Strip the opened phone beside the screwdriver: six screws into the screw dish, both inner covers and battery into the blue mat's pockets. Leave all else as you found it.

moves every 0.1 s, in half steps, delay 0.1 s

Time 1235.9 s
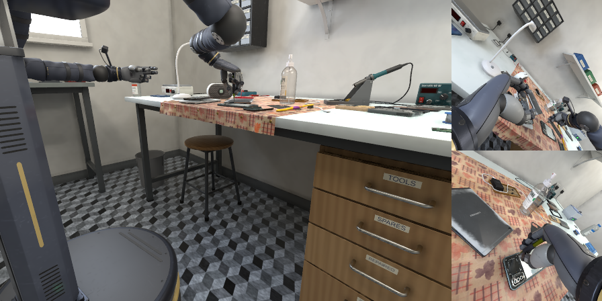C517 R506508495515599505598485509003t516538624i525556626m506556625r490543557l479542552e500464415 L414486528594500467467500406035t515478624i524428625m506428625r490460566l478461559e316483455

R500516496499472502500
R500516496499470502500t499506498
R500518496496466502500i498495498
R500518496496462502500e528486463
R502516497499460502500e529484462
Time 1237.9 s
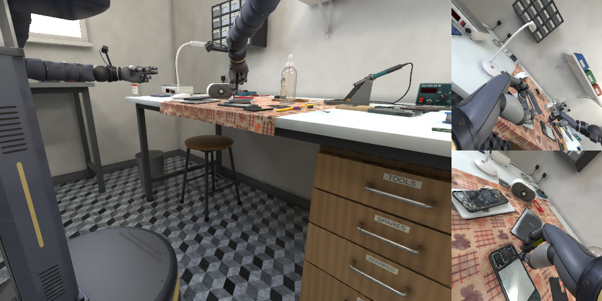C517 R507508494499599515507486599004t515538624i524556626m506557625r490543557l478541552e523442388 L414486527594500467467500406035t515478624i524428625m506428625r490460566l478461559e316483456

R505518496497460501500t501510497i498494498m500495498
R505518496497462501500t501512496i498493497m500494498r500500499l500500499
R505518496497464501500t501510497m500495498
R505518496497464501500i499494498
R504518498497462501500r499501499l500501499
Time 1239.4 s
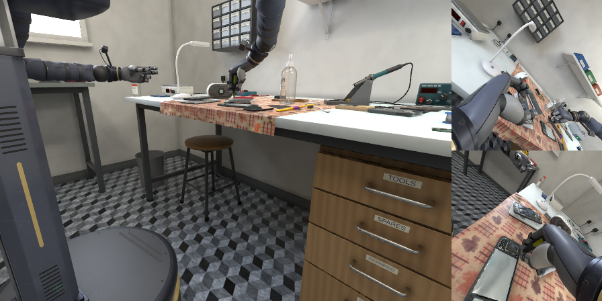C517 R508508494488599509429485569003t515538624i524556626m506557625r490542557l478541552e521441402 L414486528594500467467500406035t515478624i524428625m506428625r490460566l478461559e316483456

Rt501511496r500501499l500500499
Rt501509497i498494498m500496498
Rt500506498i499495498m500497499
Rt500505498
Rt500504499i499496499m500498500
Rt500502500i499499500m500499500
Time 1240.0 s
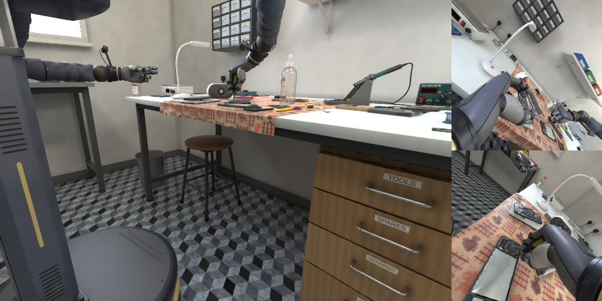C517 R508508494488599509429485569003t515538624i525556626m506557625r490543557l478541551e521441402 L414486528594500467467500406035t515478624i524428625m506428625r490460566l478461559e316483456

Rt501500500i500501500m500501500
Rt500499500i500502500m500502500
Rt500497500i500503500m500503500
Rt500496500i499504500m500505500
Rt500492500i500509499m500509500r500499502l500500501
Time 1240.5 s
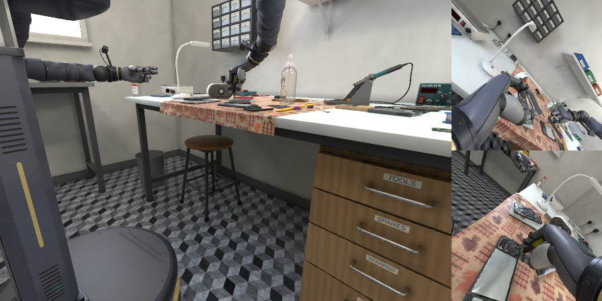C517 R508508494488599509429485569009t515536625i525560626m506559625r490543557l478541551e521441402 L414486528594500467467500406035t515478624i524428625m506428625r490460566l478461559e316483456

Ri499507499r500498506l501498505
Ri500504500m500503500r500499505
Rr500500502l501499503
Rt500499500i500499500r500500502l500500502
R499518497497514501500r500500502l501499502
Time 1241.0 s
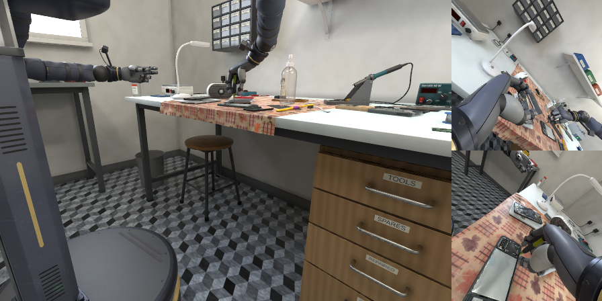C517 R508508494488599509429485569022t515529624i524567626m506566625r490542562l478539556e521441402 L414486528594500467467500406035t515478624i524428625m506428625r490460566l478461559e316483456

R498518496499534502500l501499502
R497518493499548502500r500500502l501500502
R499518494497554501500
R498518496498554499500e518454483
R498518496498546499500r500499501l500500501e516444501
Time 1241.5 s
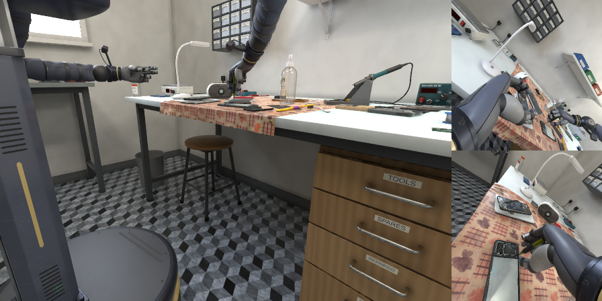C517 R508508494491599513460485590022t515528624i524566625m506566625r490541565l479539559e524438394 L414486527594500467467500406035t515478624i524428625m506428625r490460566l478461559e316483456

R499518494497536501500e509458504
R496518495497530501500r500499501e503484502
R494518494499526502500e498514492
R496518495499526502500e492544478
R499518494497532501500e487564472
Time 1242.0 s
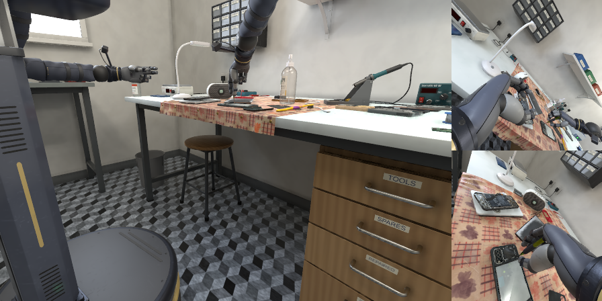C517 R507508494495599516490484598022t515528624i524566625m506566625r490540566l479539560e527429393 L414486528594500467467500406035t515478624i524428625m506428625r490460566l478461559e316483456

R500518496496546500500e478578472
R499518497497558501500e472578484
R500518500498570499500e468572501
R500518500498578499500e464568522
R497518501500582500500e458564540
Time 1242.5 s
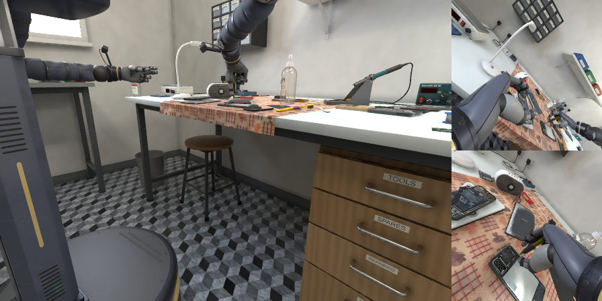C517 R507508494503599515540485590022t515528624i524566625m506566625r490540566l479539560e521447388 L414486527594500467467500406035t515478624i524428625m506428625r490460566l478461559e316483455

R496518502499584502500e453558555
R496518502497584501500e448552569
R499518502497584501500e443544577
R499516502497576501500
R497518501497560501500
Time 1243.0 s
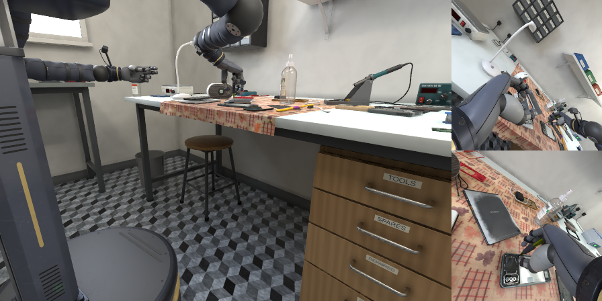C517 R506508495513599510592485536022t515528624i524566625m506566625r490540566l479539560e509460404 L414486528594500467467500406035t515478624i524428625m506428625r490460566l478461559e316483456

R498518499497540501500
hold
R499516497497504501500
hold
hold
